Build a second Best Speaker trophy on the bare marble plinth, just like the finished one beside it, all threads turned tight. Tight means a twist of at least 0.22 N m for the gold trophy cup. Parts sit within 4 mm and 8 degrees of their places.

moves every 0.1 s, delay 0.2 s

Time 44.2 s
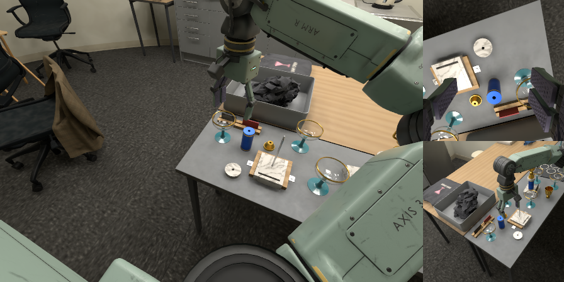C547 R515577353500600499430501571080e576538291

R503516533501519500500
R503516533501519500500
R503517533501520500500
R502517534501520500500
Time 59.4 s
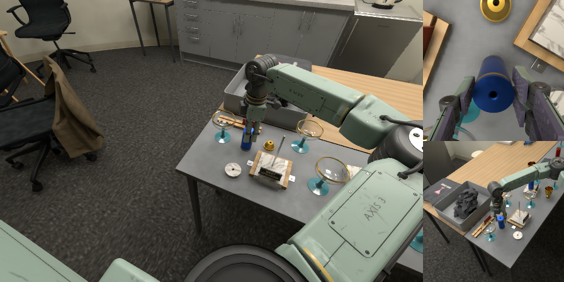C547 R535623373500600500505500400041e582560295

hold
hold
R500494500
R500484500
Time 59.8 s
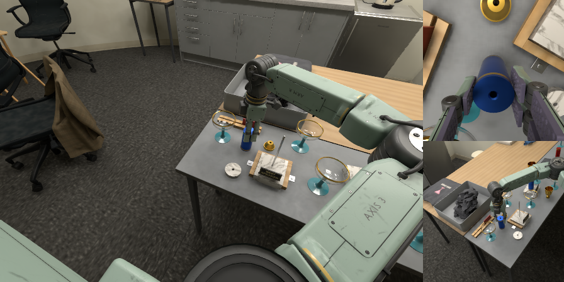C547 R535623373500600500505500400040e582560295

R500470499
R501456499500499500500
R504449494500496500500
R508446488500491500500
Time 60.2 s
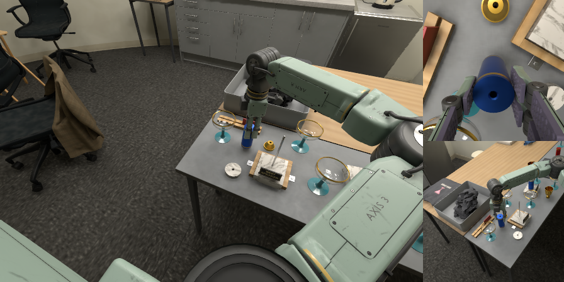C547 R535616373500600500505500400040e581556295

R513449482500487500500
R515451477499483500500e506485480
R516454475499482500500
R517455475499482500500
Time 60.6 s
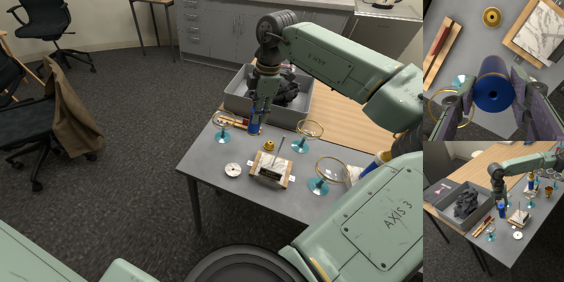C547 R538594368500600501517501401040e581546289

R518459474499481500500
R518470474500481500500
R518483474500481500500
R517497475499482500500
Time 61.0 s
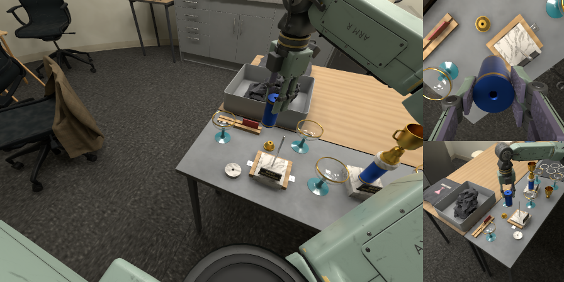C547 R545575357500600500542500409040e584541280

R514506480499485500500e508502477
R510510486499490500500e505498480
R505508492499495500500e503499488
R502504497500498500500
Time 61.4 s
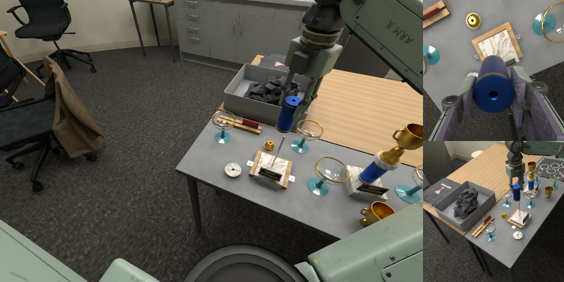C547 R552572347500600500565500424040e588542269

hold
hold
hold
R499505501
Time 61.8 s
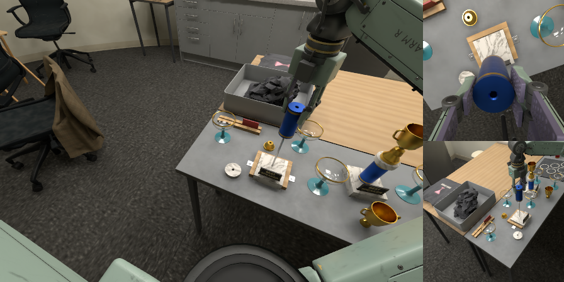C547 R554574345500600500568500427040e589542266

R499509501
R500511500
R500510499
R500514500
R500521500
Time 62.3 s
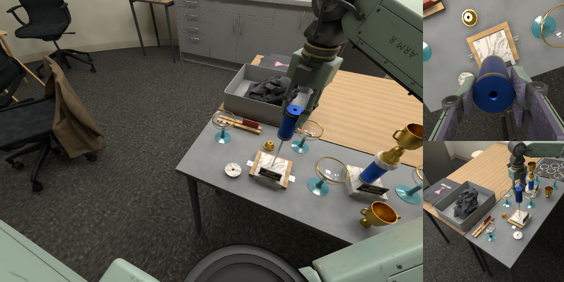C547 R554577345500600500568500427040e589544266

R500531500
R500538500
R500542500
R500541500
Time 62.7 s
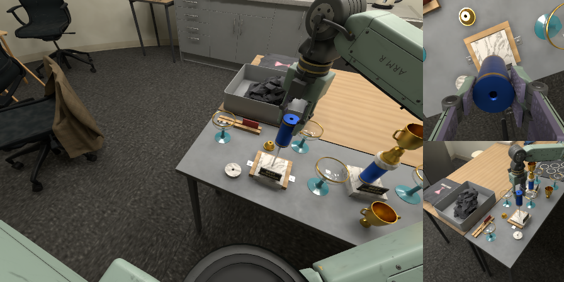C547 R554586345500600500568500427040e591548266

R500540500
R500537500
R500529500e504517499
R500520500e503514499
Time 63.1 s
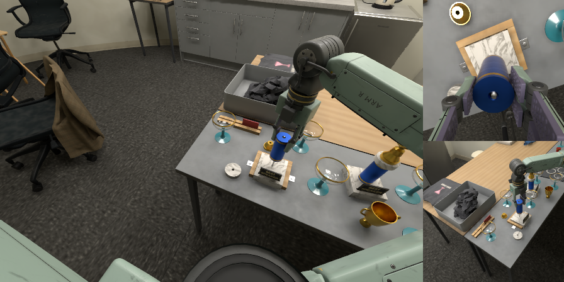C547 R554604345500600500568500427040e594556265

R500514500
R500508500
R500504500
hold
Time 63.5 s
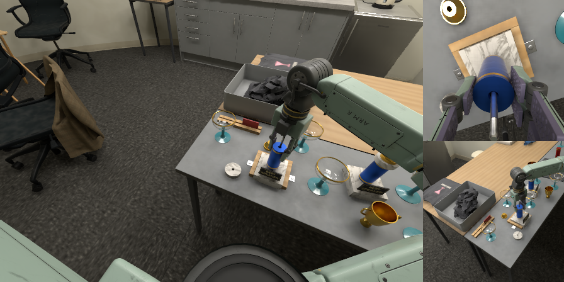C547 R554614345500600500568500427040e595561265

hold
R500501500500500500540
R500500500500500500540
R500500500500500500540
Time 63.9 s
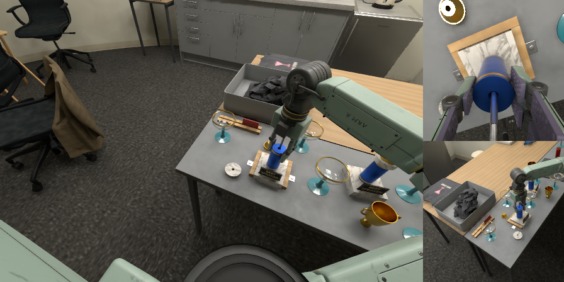C547 R554615345500600500568500427040e595562265

R500500500500500499537
hold
hold
hold
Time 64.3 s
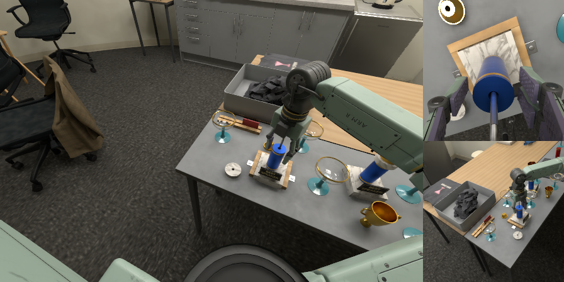C547 R554615345500600500568500427065e595561265

hold
hold
hold
R500494500
R500483500
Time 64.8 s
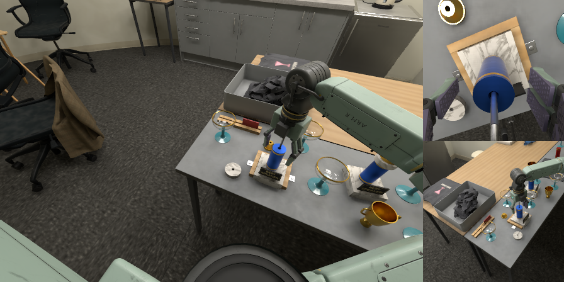C547 R554615345501600500568500427081e595561265

R500469500
R500456500
R494450500500502501500
R485451499500506501500
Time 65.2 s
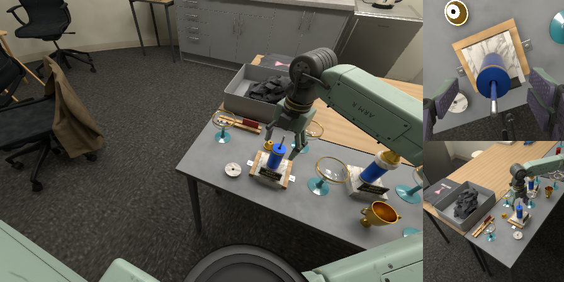C547 R554605345501600500568500427081e594558265

R473465499500512500500
R462485499500516500500
R458506499500518500500
R461526499499517500500e494498518
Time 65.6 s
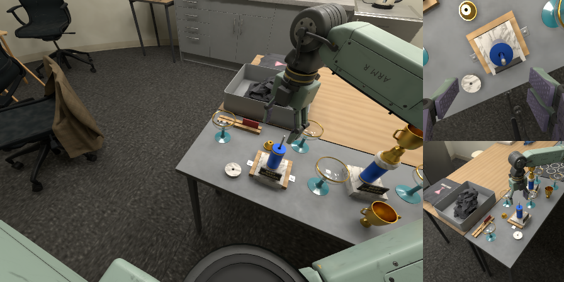C547 R546588345500600501558500419081e590547267

R466540499499515501500e497507518
R473549500500512501500e500512515
R478552500501510500500e500514515
R478553499500510500500e500516517
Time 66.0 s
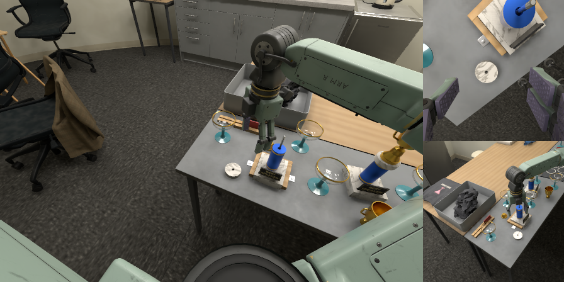C547 R530600344500600500538499407081e587544274

R482548499500508501500
R487542499500506501500
R491533499501504500500
R495522500
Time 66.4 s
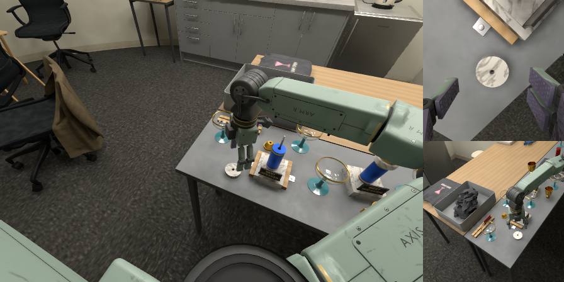C547 R521622344500600499525499403081e587551281

R498513500
hold
hold
hold
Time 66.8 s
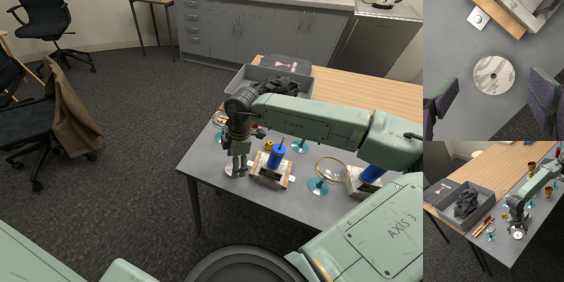C547 R519631344500600500523500403081e586555285

hold
R500506500
R500513500
R500516500
R500515499
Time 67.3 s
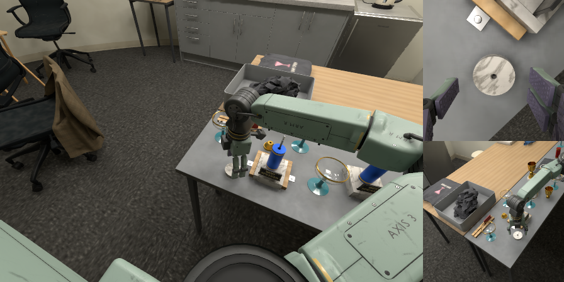C547 R520632344500600500523500403081e586555285

R500512500
R500509500
hold
R500501500
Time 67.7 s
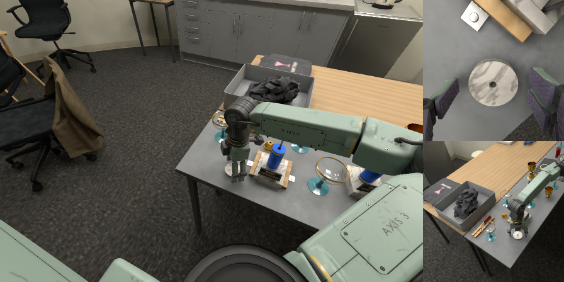C547 R519638344500600500523500403081e587558286

hold
hold
R500500500499500500460
R500500500499500500460
R500500500500500500460
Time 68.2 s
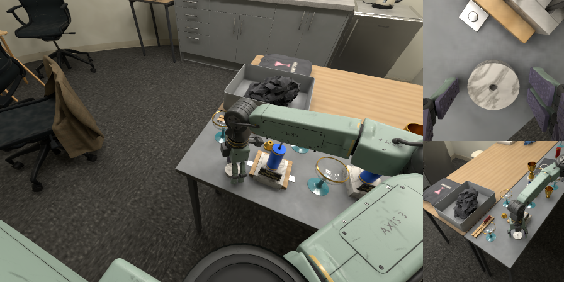C547 R520639344500600500523500403081e587559286

R500500500500500500460
R500500500500500500460
R500500500500500500460
R500500500500500500490
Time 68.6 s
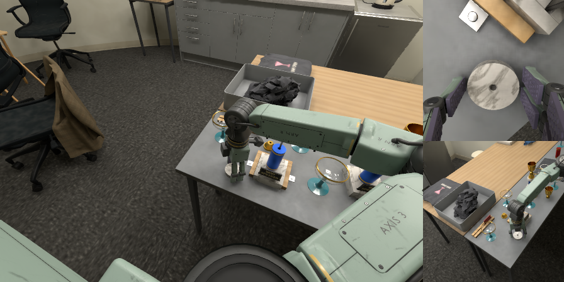C547 R520639344500600500523500403062e587559286

R500500500500500500490
R500500500500500500490
hold
R499494500
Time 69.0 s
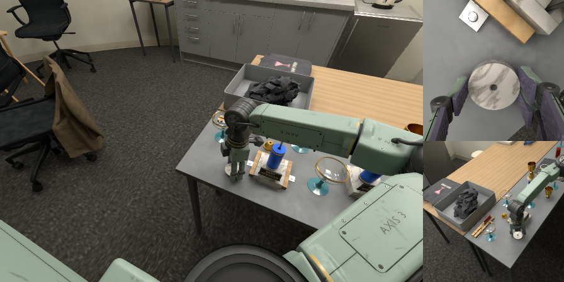C547 R520639344500600500523500403056e587559286

R499484500
R502469500500499500500
R507456500500497500500e502483487
R512449500500494500500
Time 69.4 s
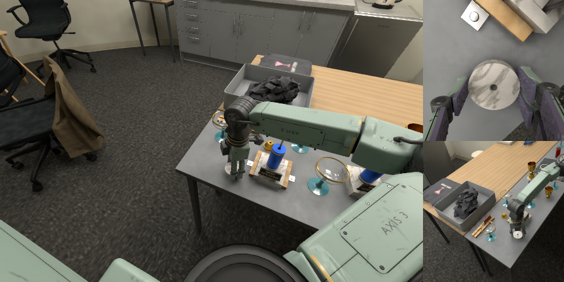C547 R519636344500600500523500403056e586557286

R518447501500489500500
R523448501499486500500
R525449501499486500500
R525449501500486500500
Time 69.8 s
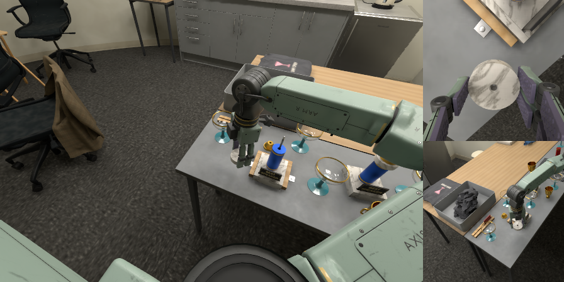C547 R524615344500600500532500405056e587549279

R526451500500485500500e502493486
R529459501500483500500
R532473501500481500500
R533488501499481499500
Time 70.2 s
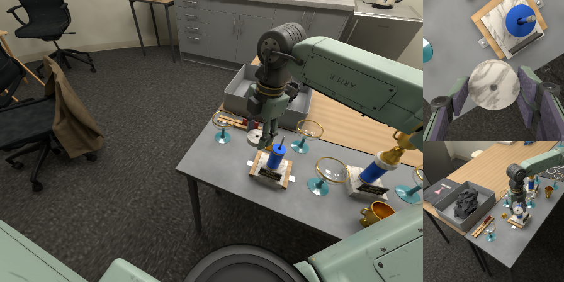C547 R535594344500600500552500414056e588544271

R532500501500482499500
R526508501500485499500
R518510501500489500500
R510508501500494500500
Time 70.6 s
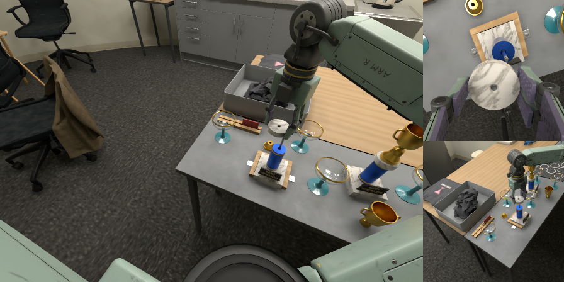C547 R548587344500600500573500431056e590547267

hold
hold
hold
R499505500500500499500
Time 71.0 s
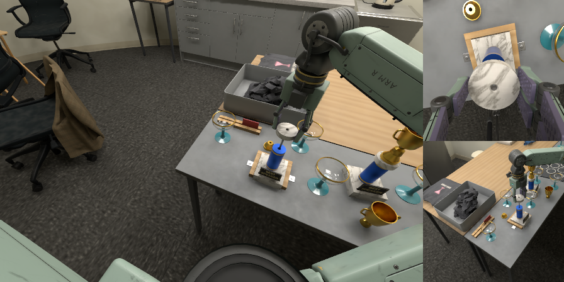C547 R554590345499600500580500440056e592551266

R499510500
R500511500
R500511500
R500517500
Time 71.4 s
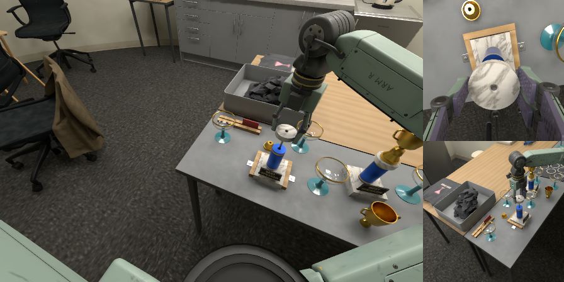C547 R553592345501600500580499440056e592551266

R500524500
R500525500
R500522500
R500516500
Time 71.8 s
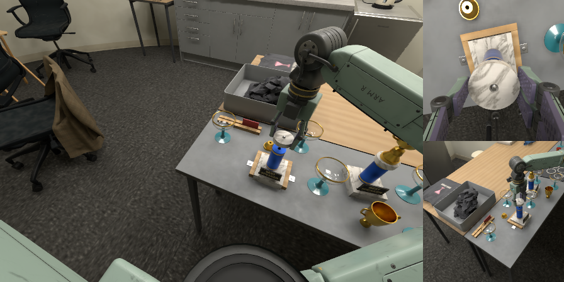C547 R554600345501600500580499440056e593555265

R500510500
hold
R500501500
hold
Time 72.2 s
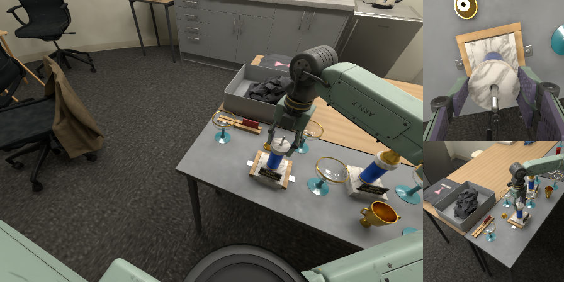C547 R554607345501600500580499440056e594558265

hold
R500501500500500500514
hold
hold
hold
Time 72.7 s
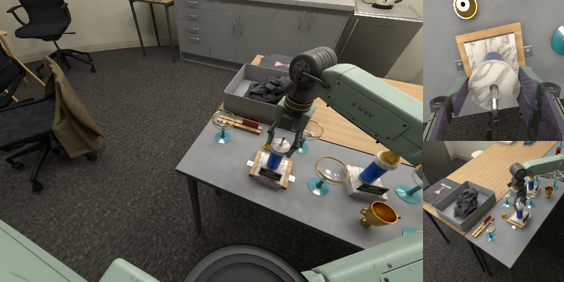C547 R554607345501600500580499440060e594558265

hold
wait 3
R500494500
R500485500e499496501
R500473500
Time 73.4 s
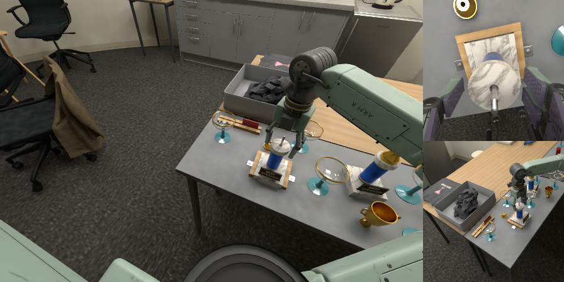C547 R554607345500600500580500440070e594559265

R500462502500499500500
R501461506500495500500
R502470512500489500500
R503481518500484500500e491483513
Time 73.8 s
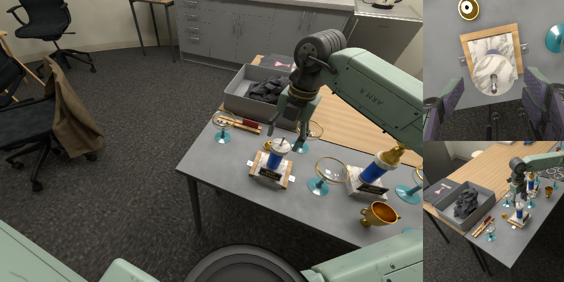C547 R554597345501600500580500440070e593554266

R503490521500481500500e490484515
R504497521500481500500e493496517
R504502521500481500500
R504506522500482500500
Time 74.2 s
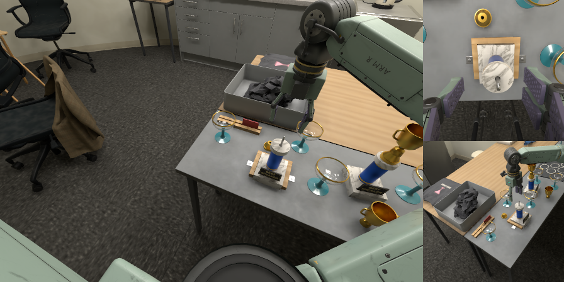C547 R555587352500600500591500458070e589547271

R503509521500482500500
R504515521501482500500
R504523521501481500500
R504531521501481499500
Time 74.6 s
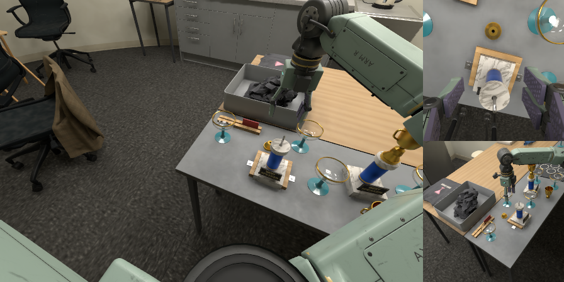C547 R556589361500600499599500484070e587550279

R503537521500482499500
R503543517500485500500
R502549512501490500500
R501546506501495500500
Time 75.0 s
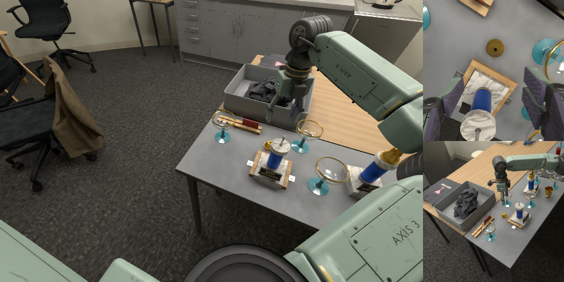C547 R558601370500600500599500512070e586558286

R500541502
R500531500
R501522499
R500512500
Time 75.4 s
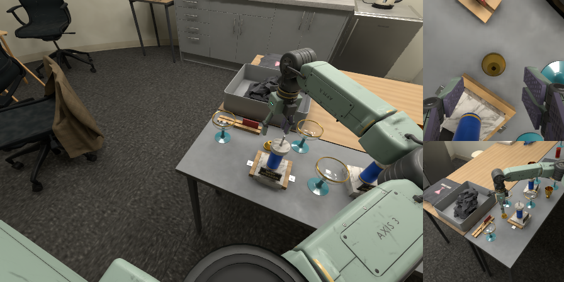C547 R558621373500600500597500522070e587567288

hold
hold
hold
hold
